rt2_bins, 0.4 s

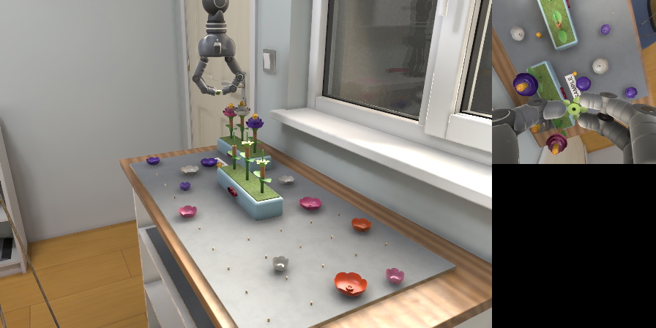R 749 150 256, 0 0 -100, -90 44 0, 16, tips 0 -22 158, 15 16 160, -15 16 160. Base. Camera 261 -943 469, 44 83 -35, 88 -47 0

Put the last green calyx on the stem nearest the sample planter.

0 121 72 129 128 128 183 253 128 128 128 128 128 128 128 128 128 128 128 128
